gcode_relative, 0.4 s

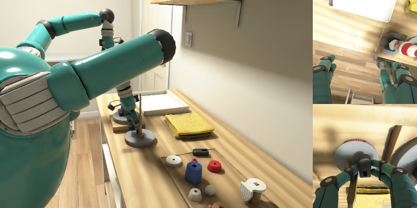R 429 71 65, 26 -2 -96, 13 99 1, 23, tips 0 -20 144, 12 20 146, -12 20 146. L 432 376 262, 0 0 -100, 0 -100 0, 126, tips 0 75 145, 12 -74 147, -12 -74 147. Base. Camera 43 -727 499, 49 80 -35, 86 -51 3

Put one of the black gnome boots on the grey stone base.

T1 G91 G1 X0.4 Y-0.4 Z-7.3 A-0.2 B0.7 C0.0 S8.2
